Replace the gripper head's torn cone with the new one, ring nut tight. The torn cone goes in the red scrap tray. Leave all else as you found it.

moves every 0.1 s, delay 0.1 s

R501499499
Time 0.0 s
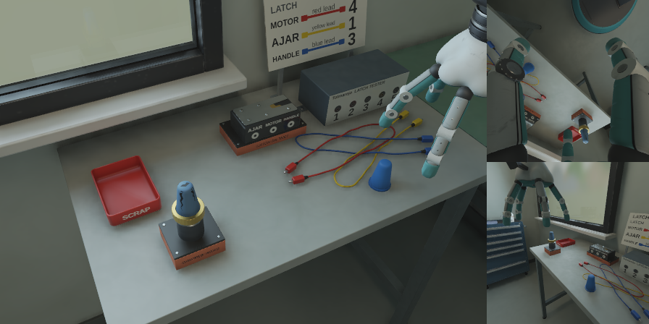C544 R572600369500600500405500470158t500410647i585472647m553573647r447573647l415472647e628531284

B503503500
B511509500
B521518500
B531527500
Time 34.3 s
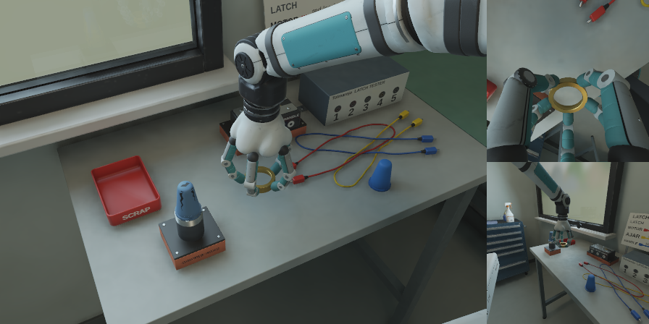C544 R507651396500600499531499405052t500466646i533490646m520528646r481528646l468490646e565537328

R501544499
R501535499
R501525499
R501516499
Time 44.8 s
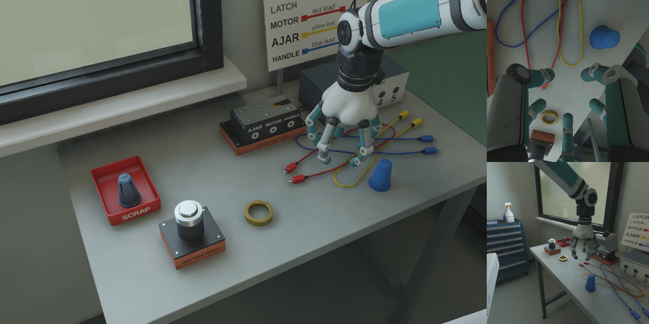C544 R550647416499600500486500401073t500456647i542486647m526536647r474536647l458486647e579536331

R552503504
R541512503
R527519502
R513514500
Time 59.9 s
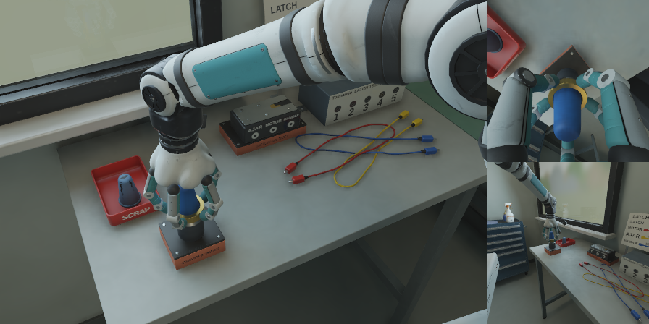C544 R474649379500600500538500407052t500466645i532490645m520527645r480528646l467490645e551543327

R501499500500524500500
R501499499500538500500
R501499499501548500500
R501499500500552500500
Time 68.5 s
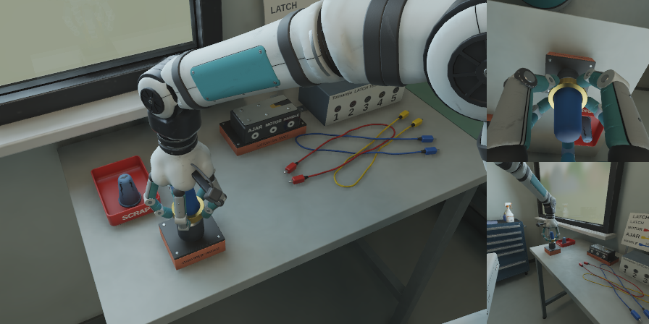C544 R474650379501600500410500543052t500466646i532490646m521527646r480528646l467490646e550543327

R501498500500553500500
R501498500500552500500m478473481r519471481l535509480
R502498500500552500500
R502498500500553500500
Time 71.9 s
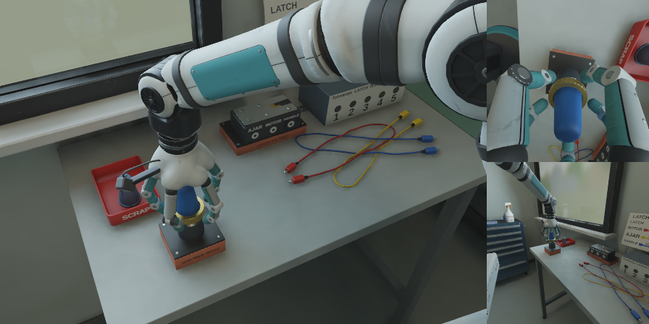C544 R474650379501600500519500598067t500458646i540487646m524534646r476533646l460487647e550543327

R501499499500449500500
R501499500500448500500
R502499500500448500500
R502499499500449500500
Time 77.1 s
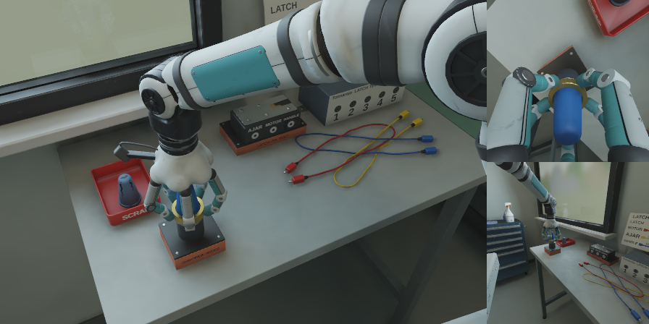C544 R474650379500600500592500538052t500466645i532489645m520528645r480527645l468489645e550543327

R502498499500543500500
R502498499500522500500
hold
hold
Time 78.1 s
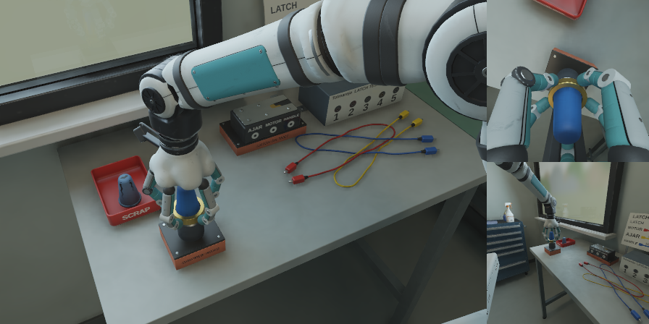C544 R474650379500600500600500491056t500464646i534489646m520529646r478529646l466488646e550543327

R502499499500494500500t500498499i501499499m501501499r499501499l498500499
R502499499500488500500t500497500i502499500m502501500r499502500l498500500
R501499499500472500500i502499500m502501500r499502500
R501499500500457500500t500500501i501500500m501501500
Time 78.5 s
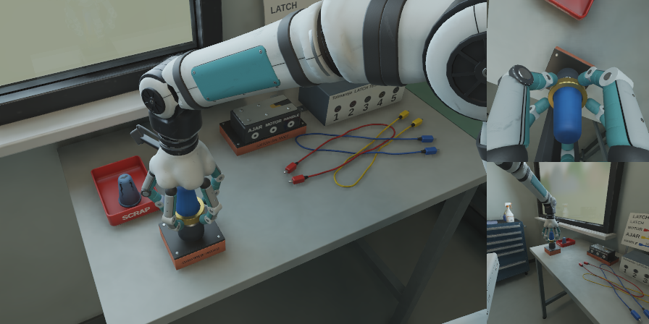C544 R474650379500600500600500501059t500462645i536488646m521530645r478530645l464488645e550543327

R501499500500450500500t500500501i502499500m501502500r499501500l498500500
R501498500500448500500t500499501m501502501r499502501l497500501
R501498499500448500500t500498501i502499501m502502501
R502499499500448500500r499502501
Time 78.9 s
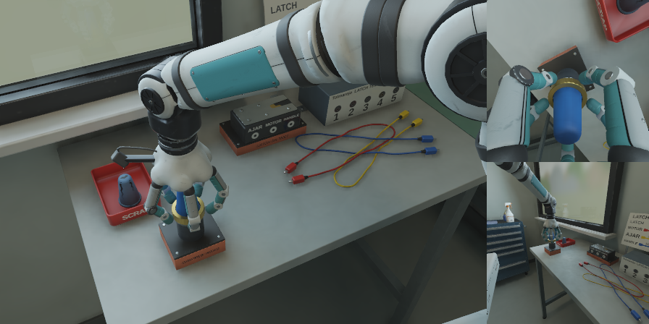C544 R474650379501600500575499566062t500461646i538488646m523532646r477532646l462488646e550543327

R502499499499448500500t500498500l499499500
R501499500499448500500i501500500
R501499500500448500500
R501499499500448501500
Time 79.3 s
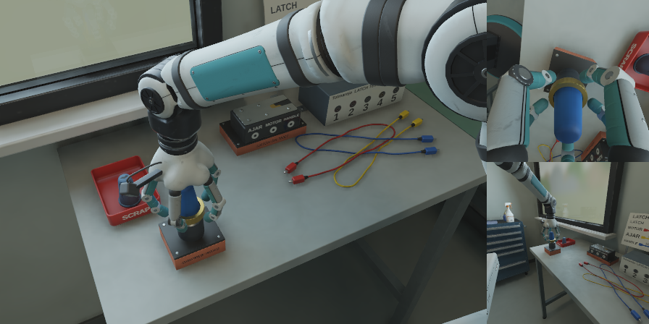C544 R474650379501600500507500600066t500459647i539487647m524533646r476533647l461487646e550543327

R501499499500448501500
R502499499500449500500
R502499499500449500500
R501498499500448500500
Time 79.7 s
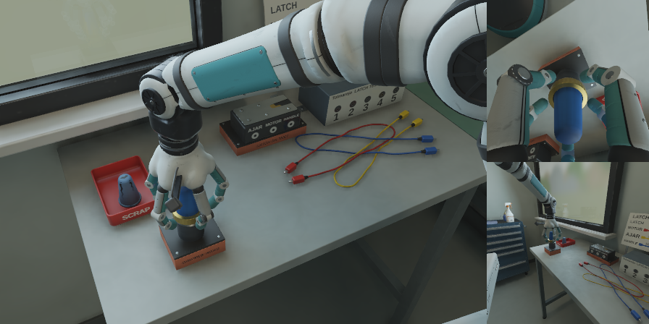C544 R474650379500600500435500576067t500458646i540487647m524533646r476533647l461487646e550543327

R501498500500448500500
R501499500500448500500
R501499500500448500500
R501499499500448500500
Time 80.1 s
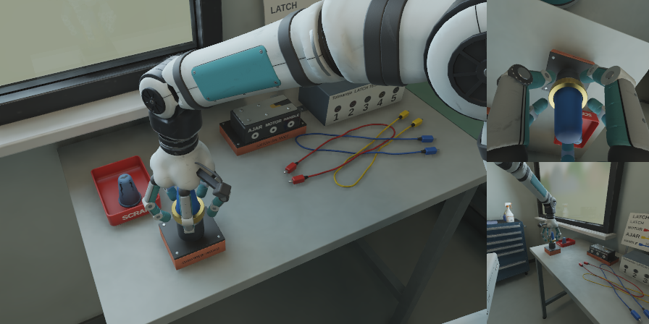C544 R474650379500600500400500508067t500458646i540487647m524533646r476533647l461487646e550543327

R501499499500448500500
R501499499500448500500
R501499499500449501500
R502499499500449501500
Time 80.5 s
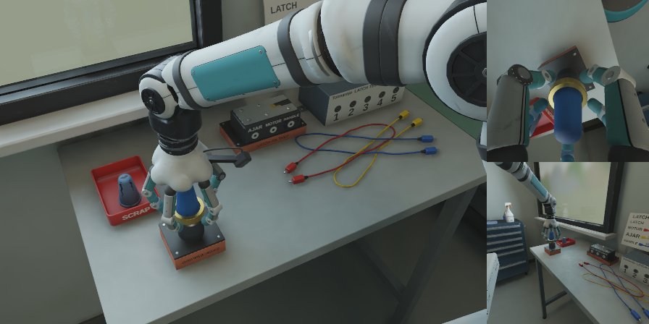C544 R474650379500600500424500436067t500458646i540487647m524533646r476533647l461487646e550543327

R502498500501448500500
R501498500501448500500
R501499499500449500500
R501499499500466500500
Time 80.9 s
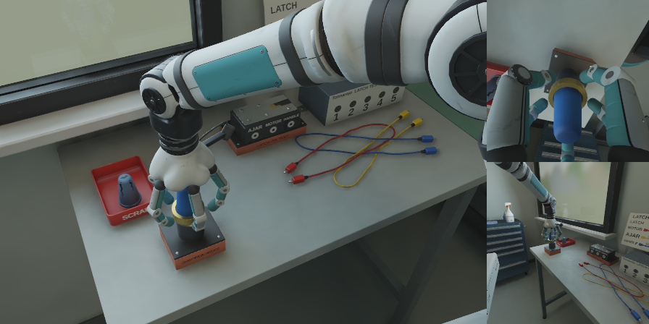C544 R474650379500600500491500400067t500458646i540487647m524533646r476533647l461487646e551543327

R501499500500486500500
hold
R502499499
Rt500501500i499500500r501499500
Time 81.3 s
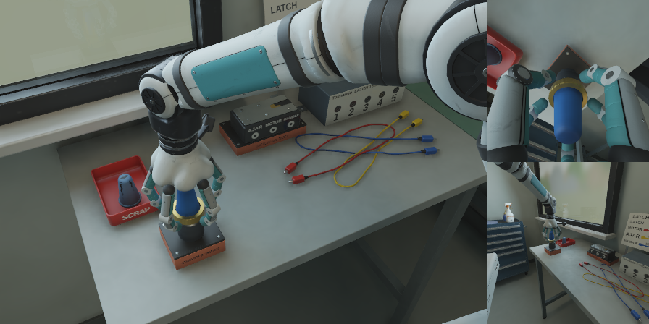C544 R474650379500600500522500402067t500458646i540487647m524533646r476533647l461487646e550543327

R501499499500501501500t500504500i496501500m497497500r503496500l503501500
Rt500508500i493502500m495494500l507503500
R501499500500502500500i495502500m497496500r503496500l509503500
Rt500505500i495502500m497496500r503496500l504502500
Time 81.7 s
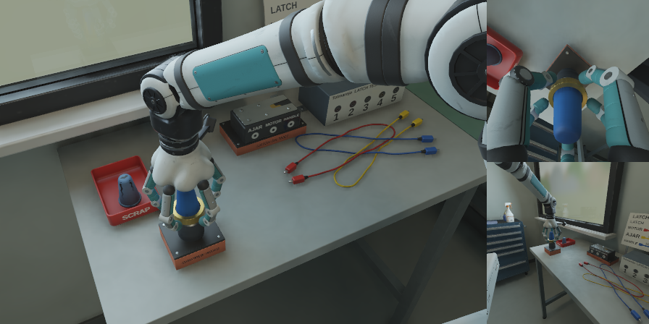C544 R474650379499600500521500402059t500462646i536488647m522531646r478530647l463488646e551543327

R502499499500502500500t500499500i500501500m501500500r501498500l499500500
R502499499500505500500t500509496i488504495m492489495r507489495l511503495
R502499499500520500500t500520491i474508487m484478487r516478487l526508487
R501499499500539500500t500529485i464512478m477469478r523469478l537511478
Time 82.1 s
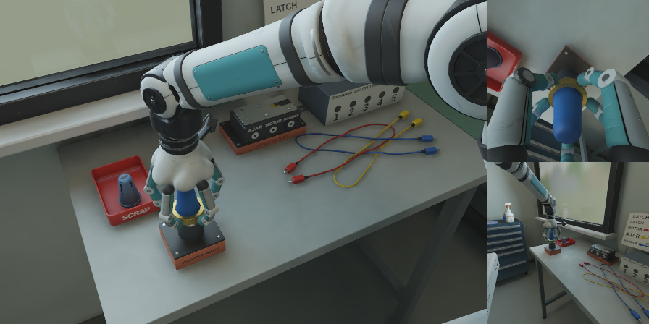C544 R474650379500600500516500401055t500464647i534489646m521529646r479529647l466489646e551543327

R501498499500549500500t500528486i465512479m478470479r522470479l536511479
R501498499500551500500i466512480
R501498499500551500500m477471480
R501498499500551500500r521469479
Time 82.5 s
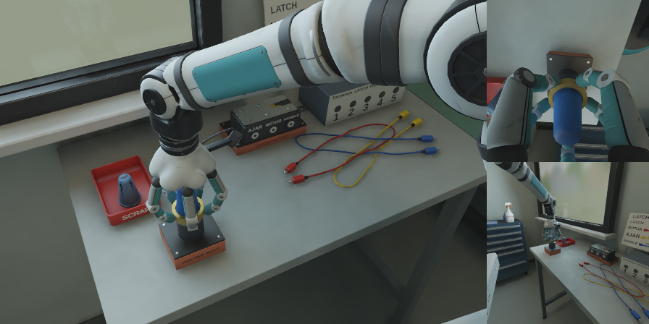C544 R474651379500600500453500412052t500466646i532489645m521527645r480528646l467490645e550543327

R501498499500552500500
R501498499500552500500
R501498500500552500500
R501498500500551500500
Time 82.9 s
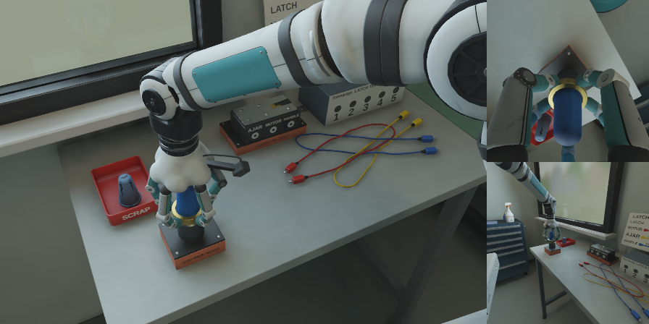C544 R474651379500600500405500470052t500466646i532489645m520527646r480528646l467490645e550543327

R501498500500551500500
R501498500500552500500i466513480r520469479l536509480
R501498500500552500500
R501498500500551500500
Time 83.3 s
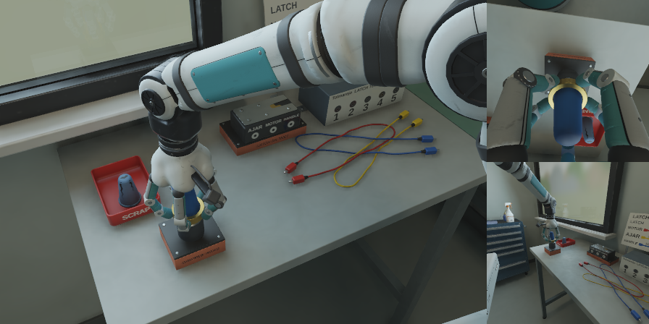C544 R474651379500600500411500545052t500466646i532489645m520527646r480528646l467490645e550543327

R502498500500551500500
R502498500500552500500
R502498500500552500500
R502498500500551500500
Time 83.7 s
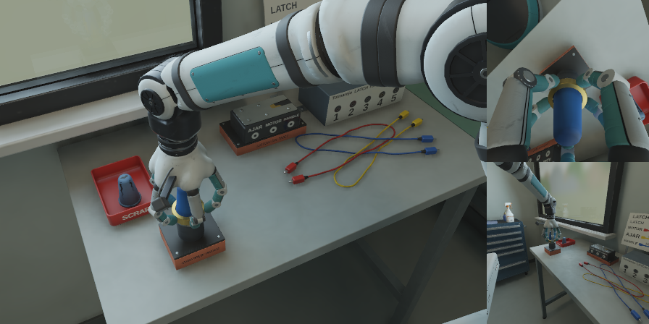C544 R474651379501600500468500595052t500466646i532489645m520527645r479527646l467489645e550543327

R502498499500551500500
R502498499500552500500
R502498499500551500500
R502498499500548500500m478472480l536511480
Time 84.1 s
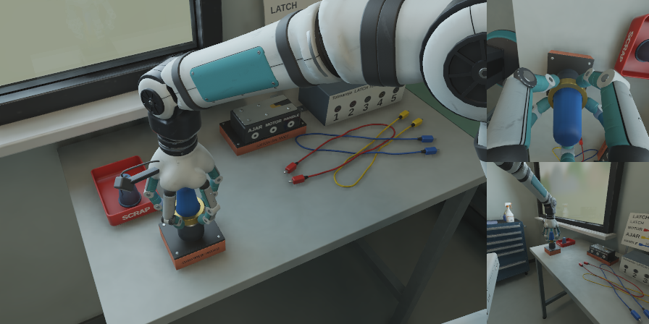C544 R474651379501600499543500590052t500466646i532489645m520527645r479527646l467489646e550543327

R502498499500543500500
R502498499500535500500
R502498499501527500500
R502498499501520500500
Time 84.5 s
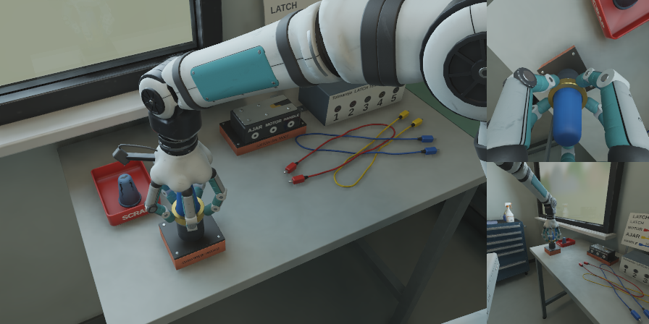C544 R474651379500600499588500547052t500466646i532489645m520527645r480528646l467490646e550543328

R502498499500514500500
R502498500500508500500i467516480m474474480r518468479l536507480
Rm473475480r516467479l537505480
hold
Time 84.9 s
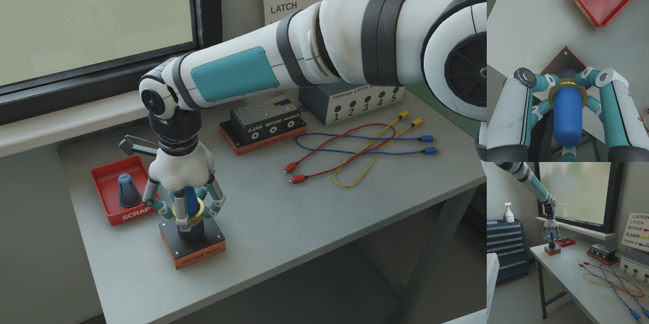C544 R474651379500600500596500528052t500466646i531486645m523525645r483529646l467492646e550543327

Ri468518480m472475480r516466479l537504479
Rt500523489i471516483m476477483r515471483l533504483
Rt500510496i487507495m489490495r507487495l515502495
R501498499500501500500t500499500i500499500m501500500r501500500l500501500
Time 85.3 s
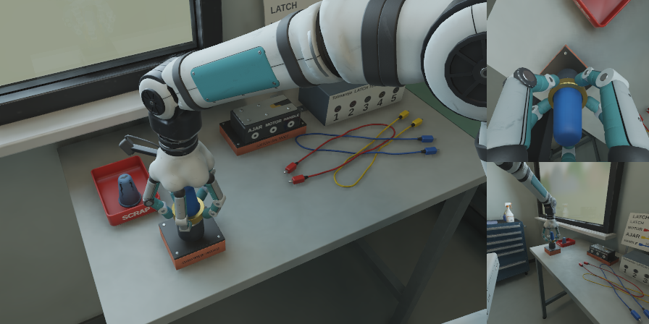C544 R474651379500600500596500528053t500465646i532486646m522526646r482529646l466491646e550543327

R501498499500500500500r500501500
R501499499500499500500i500500499l500500499
Rt500500499m499500500r499500500l500499500
R502499500500499500500t500498500i501500500m500501500r499501500l499499500
R502494500t500494500i506499500m503506500r495504500l494497500
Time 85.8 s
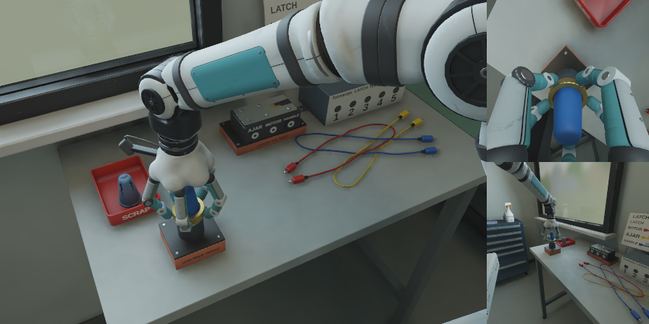C544 R474651379501600500596500529057t500463646i534485646m524527646r481531646l465491646e550543327

R501488499t500489501i512499501m505511500r492507500l490495500
R501479499t500488500i513499500m506512500r491509500l488494500
R501472499t500489500i512498500m505510500r492509500l489495500
R502464499t500494500i507499500r495506500l493497500
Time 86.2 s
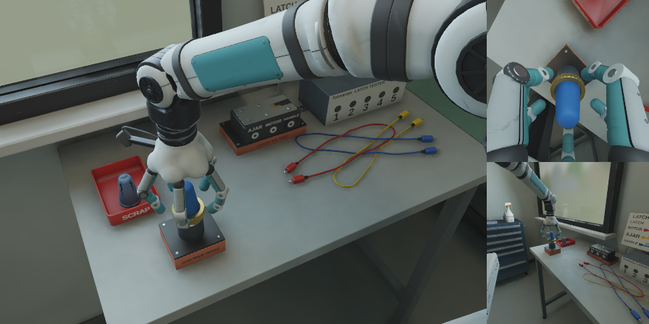C544 R474644379500600500595500530080t500451646i545484646m529538646r473539647l454486646e552542326

R501457499m502504500
R501456499
R501458500
R501464500
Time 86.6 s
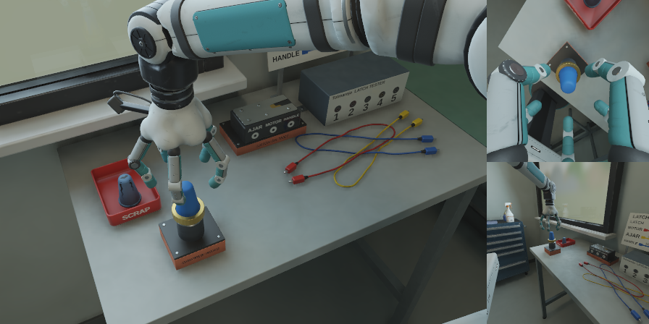C544 R474627379500600500595500530089t500447646i550484646m531543646r469543646l450484646e556539323

R501471499
R502483499
R502493499
hold
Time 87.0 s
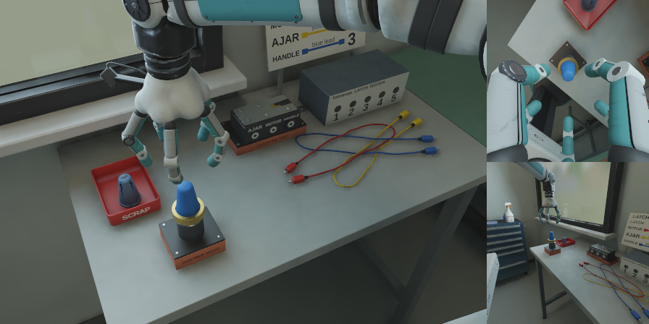C544 R474617379500600500595500530090t500447646i550484646m531543646r469543646l449484646e558538322

hold
hold
R501499500
hold
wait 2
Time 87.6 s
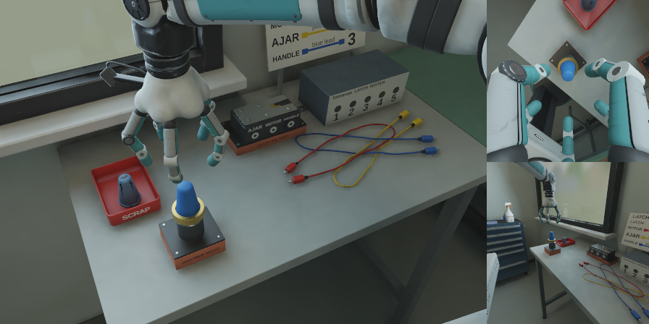C544 R474617379501600499595500530090t500447646i550484646m531543646r469543646l449484646e558538322

hold
hold
hold
hold
